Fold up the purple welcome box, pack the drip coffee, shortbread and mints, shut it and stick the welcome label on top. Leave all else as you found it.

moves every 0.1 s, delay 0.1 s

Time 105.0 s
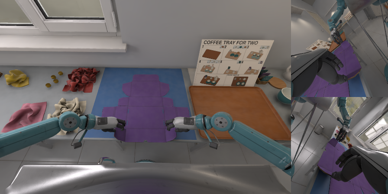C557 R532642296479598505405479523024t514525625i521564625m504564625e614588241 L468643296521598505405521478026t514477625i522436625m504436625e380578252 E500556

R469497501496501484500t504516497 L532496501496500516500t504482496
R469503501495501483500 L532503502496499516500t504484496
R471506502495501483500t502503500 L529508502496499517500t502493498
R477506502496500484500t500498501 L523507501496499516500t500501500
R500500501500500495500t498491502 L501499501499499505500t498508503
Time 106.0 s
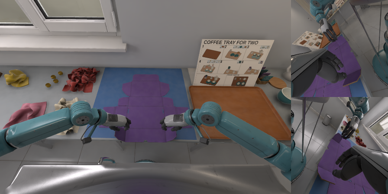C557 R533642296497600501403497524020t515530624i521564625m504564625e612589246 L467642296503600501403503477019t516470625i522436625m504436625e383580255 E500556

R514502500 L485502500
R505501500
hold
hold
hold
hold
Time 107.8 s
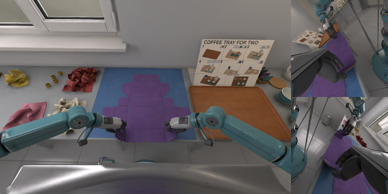C557 R535649296496600501403496524020t515529624i521564625m504564625e613589244 L466649296503600500403503476020t515471625i522436625m504436625e383581254 E500556

R470491499501500504500 L529491500502500495500
R471494499502500509500t500501500 L528495499502500491500
R474501499503500513500 L527502499503500487500t500499499e508508499
R476509499504500515500 L524509499504500485500
R478515499504500515500 L521514499504500486500t500498499
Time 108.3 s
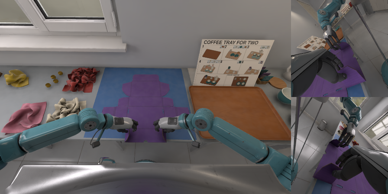C557 R519647296482598504405482524021t515528625i521564625m504564625e606595245 L481648296518598504405519476021t515472625i522436625m504436625e389587255 E500556

R483520499503500510500t500503500 L517520499503500491500
R487521500 L513521500501500495500
R493513500500500501500 L507513500
R500501500 L500502500
R510489500 L491489499
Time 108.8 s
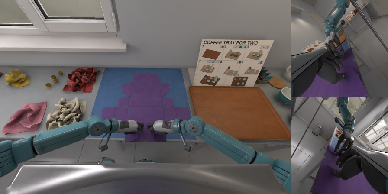C557 R512654296470595508408469523018t515531624i521564625m504564625e600599244 L489654296530595507408531477019t515470624i522436625m504436625e394591256 E500556

R521473500t501499500 L480474500t500501501
R533467500 L467467500
R540470501t500498500 L460470502
R539475512e526475499 L461474512
R534479525 L466479525
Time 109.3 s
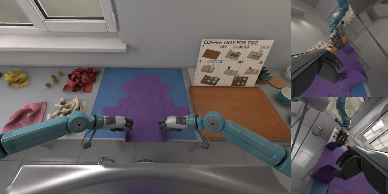C557 R529640298471595508408470523020t515530624i521564625m504564625e615587242 L472640298530595507408531477019t515470624i522436625m504436625e380577253 E500556

R527488538 L473488537
R521496547 L479496546500500500500
R516502551 L484501551
R513505551 L487505552
R511508551 L489508551
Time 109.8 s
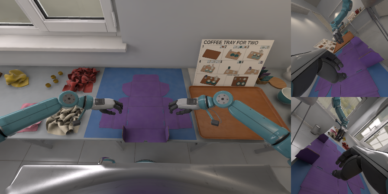C557 R540638321470595507408469523020t515529625i521564625m504564625e610588254 L461638322530595507408531477019t515470624i522436625m504436625e384578261 E500556

R511511551501500501500 L489511550
R511516545501501504500 L489516545502500496500
R511521537502501507500 L489521538503500492500
R509521525503500510500 L491521525503499490500
R506518515503500510500 L494518515503499490500
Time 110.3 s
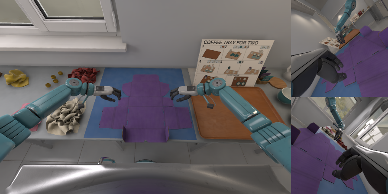C557 R544645342462592509411461522020t515529625i521564625m504564625e598590268 L456645342539592509411540479019t515470624i522436625m504436625e398584272 E500556

R503511506502501506500 L496512506502499494500
R501504502501501502500
R501501500
L500500500500500500500
hold
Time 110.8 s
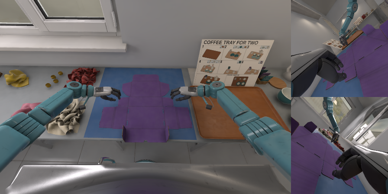C557 R545648345454588511414453521020t515529625i521564625m504564625e590591273 L456649345545588511414547479019t515470624i522436625m504436625e406588275 E500556

hold
R500508499 L500508500
R499516499 L501515500
R497518500 L503518500
R495516500 L505516500
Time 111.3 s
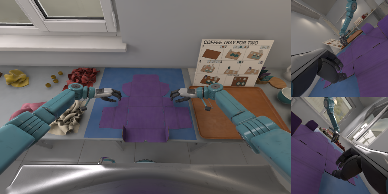C557 R545654345454588511414453521020t515529625i521564625m504564625e587591275 L456654345546588511414547479019t515470624i522436625m504436625e410589277 E500556

R493510500 L508510499
R490503500 L510504500
R491501500 L508501500t500501500
R493501500 L506501500
R494500500 L506499500
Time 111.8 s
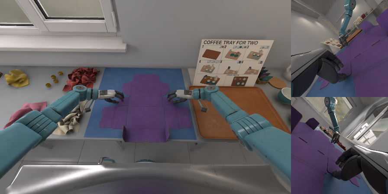C557 R542655345455589511414453522023t514526625i521564625m504564625e584592276 L459656345545588511414547479022t514473625i522436625m504436625e413590278 E500556

R494497499t502503499 L506497499t501498500
R494495499t502505499 L506494499
R494492500t503507499 L506492500t503494499e492497498
R494488500500500500500t503510499 L506489500500500500500t503491499e490496498
R493486500499500499500t503512498 L507486500499500502500t504489498
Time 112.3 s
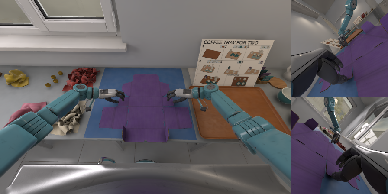C557 R540653345456589511414454522027t513522625i521564625m504564625e586593274 L461653345544589511414546479027t513478626i522436625m504436625e410589276 E500556

R490485500498500495500t504514498 L510484500498500505500t504487498
R487484500498500491500t504515497e513494500 L513483500497500508500t504485497
R481483500497499488500t504516497 L519483500497500511500t504484497
R477484500496499487500t504516497 L523484501496501514500t505484496
R473488500496500486500t504516497 L528488501496501515500t504484496
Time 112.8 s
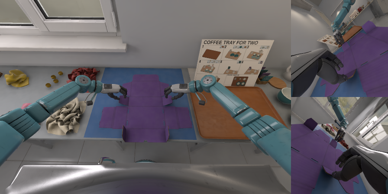C557 R536644346471595508407470523024t514525625i521564625m504564625e592590274 L465644346529595508407530477025t514476625i522436625m504436625e403584277 E500556

R470493500495500485500t504514497 L530493500495500515500t504485496
R469499501495500484500 L532499500495500515500
R469503501495500483500t502503499 L531503501495500517500
R471506501496500482500t501498500 L529506501496500518500t500501501e532485526
R477506501497500484500t499494502 L523505501497500516500t499506503e531487521
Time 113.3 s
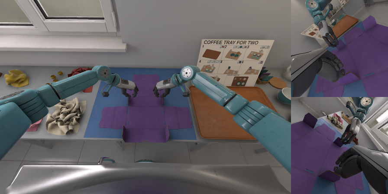C557 R522642345501600499403501524008t518541622i521564625m504564625e586584283 L480642345499600499403499476008t518459621i522436625m504436625e410575289 E500556

R500499501500501495500t498491502 L499499501500499505500t497509503
R524494500502501507500t497491502 L476495499502499493500t497509502
R536497498503500511500 L464497498503500489500
R535501499502500510500 L464501499502500490500t499504501
R532503500501500506500 L468504500501500494500
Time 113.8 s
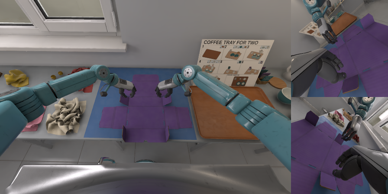C557 R528642345500600500403500524019t515530624i521564625m504564625e587583283 L473642346500600500403500476019t515469624i522436625m504436625e409573289 E500556

R526503500 L474504500
R515502499 L486502499
R505501500 L495500500
hold
hold
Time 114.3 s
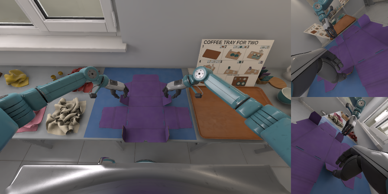C557 R537643345497600501403497524019t515530624i521564625m504564625e593584279 L464643345503600501403504476020t515471625i522436625m504436625e402575285 E500556

R505505500 L496504500
R509510500 L492509500
R505515500 L495515500
R497516500 L503516500
R485509500 L516509500
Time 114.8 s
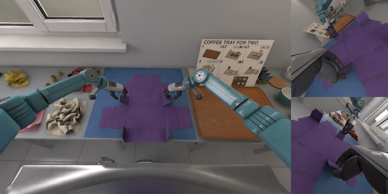C557 R538648345497600501403497524019t515530624i521564625m504564625e592585279 L463648345504600501403504476020t515471625i522436625m504436625e404577284 E500556

R475500500e490500506 L525501500e511500507
R470493500501500502500e491499506 L530494499501500498500e510498507
R470491499501500505500 L529491500501500496500
R471495499502500509500 L528495499502500491500
R474502499503500513500 L526502499503500487500t500499499
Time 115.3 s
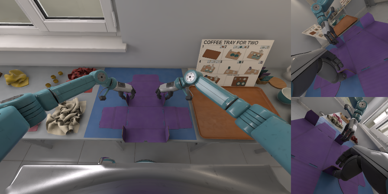C557 R524647345490599502404489524021t515529624i521564625m504564625e586587281 L477646345510599502404510476021t515472625i522436625m504436625e410578286 E500556

R476509499504500515500 L524509499504500485500
R479514499504500514500t501501500 L521515500504500486500t501497499
R483520499503500509500 L517520500503500490500
R487521500501500505500 L514521499
R492513500t501502500 L508513499
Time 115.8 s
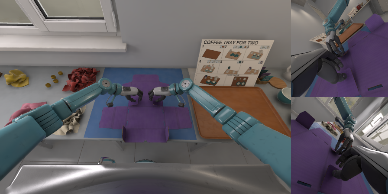C557 R513654345470595507408469523020t515529624i521564625m504564625e577593278 L488654345530595507408531477019t515470624i522436625m504436625e420588282 E500556

R499502499 L500502500500500500500
R510488499 L489488500
R522473500 L478473500t501501501
R535465500 L466465500e460483495
R542468498t500499500 L458468498t500501501e460482492
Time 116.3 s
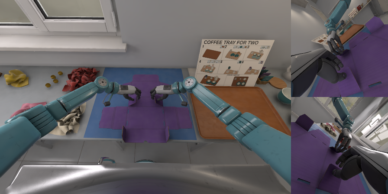C557 R518647345470595507408469523019t516530624i521564625m504564625e582592277 L483647345530595508408530477019t516470624i522436625m504436625e414586281 E500556

R546475493500500500500 L454475493e460484486
R547481486 L453480486e462486480
R547490478 L453490477e464490473
R546498472 L454498472e466492469
R544506468 L456506468e470493467
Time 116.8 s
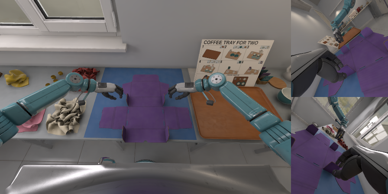C557 R543637338470595508408469523020t516530624i521564625m504564625e602587268 L458637338530595508408530477019t515470625i522436625m504436625e393578273 E500556

R543510468500500501500 L457510468500500499500e475493467
R540517470501500504500 L460517470501500495500e483500469
R536523475501499508500 L464523475501500492500
R527524483502499511500 L473524483502500489500
R518520491503500511500 L482521490503500489500
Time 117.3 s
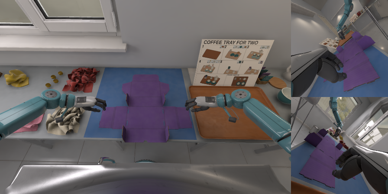C557 R565645322460591510411459522020t516530624i521564625m504564625e613587250 L436645322540591510411541478019t515470625i522436625m504436625e382579254 E500556

R509513496502500507500 L492513495502500493500
hold
hold
hold
R495507499498500494500 L504508500499500505500
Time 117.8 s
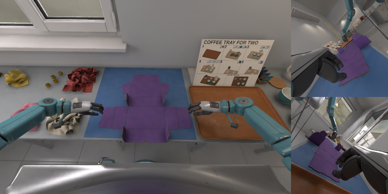C557 R567648321454588511414453521020t516530624i521564625m504564625e610589250 L434649321545588511414547479019t515470625i522436625m504436625e384582253 E500556

R491515499497500490500 L507515500497500510500
R492518500498500491500 L507518500497500509500
R496517500e496502505 L504517500
R496510500501501503500 L504510499501500497500
R495503500502501508500 L505503499503500492500
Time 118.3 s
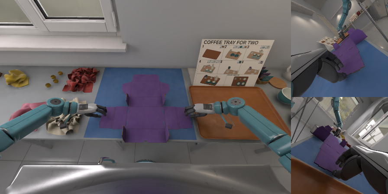C557 R564656321464593509410463522020t516530624i521564625m504564625e609590251 L437656321537593509410538477019t516470625i522436625m504436625e386583255 E500556

R495500499502500508500 L505501499502500492500
R495501499501499506500 L505501499501501494500
R494499499 L506500499t501499499
R493497499500500502500t501503500 L508497499t501498499
R493495500t501505499 L508496500
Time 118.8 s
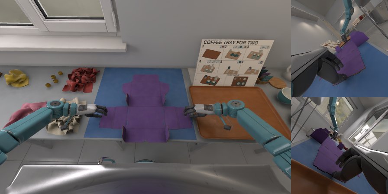C557 R562655321455589511414454521025t514524625i521564625m504564625e607592251 L438655321545589511414546479024t514475625i522436625m504436625e388586255 E500556

R493494500t502508499 L507494500t502493499
R494493500t503511498 L506493500t503490498
R494492499t504514498 L506492499t504487498
R494490500500500500500t505516498 L507490499500500499500t504485497
R492489500499500499500t505518497 L508489500500500501500t505482497e493491500
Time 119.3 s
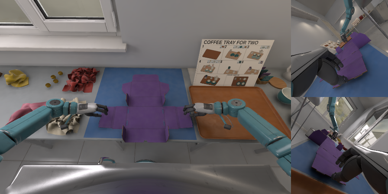C557 R561651321456589512413455522029t513520626i521564625m504564625e609591249 L440651321544589511413545479030t513481625i522436625m504436625e386584254 E500556

R489487500498499496500t505519496 L511487500498500504500t505480496
R485485500497499492500t506520496 L515485500497500508500t506479496
R480485500497500489500t506521495 L520484500496501511500t506477495
R475485500496500487500t506522495 L525485500496501513500t507476495
R471488500495500486500t507523494 L530488500496500514500t507475494
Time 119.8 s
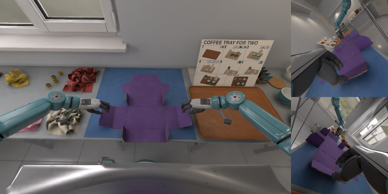C557 R556643322474596507406473523025t513524625i521564625m504564625e615584252 L444644322525597507406526477026t513477625i522436625m504436625e380575258 E500556

R468493500495500486500t507523494 L533492500495500514500t507475494
R465499499495500486500 L536498499495500514500t507476494
R470503500496500485500 L532504500495500514500
R493497501t500495502e497495513 L507499500498500508500t502498500
R515491499501500500500t496486504 L485492500500500500500t496513504
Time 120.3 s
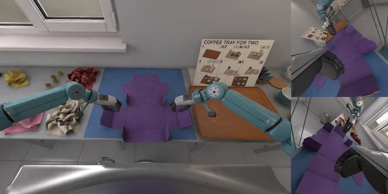C557 R544641321499600500403499524004t520545620i521564625m504564625e611582261 L456641321501600500403501476001t520452619i522436625m504436625e385571269 E500556

R517489492507499506500t496485505 L483489502500501495500t495517505
R506490484514498509500t497489503 L495489508500502493500t495515504
R493496471520495505500 L509493518499505496500t498509502
R484502460524494500500t499498500 L519498525497508499500e525506529
R476504455526493496500t499499500 L524500529496509501500e534505536
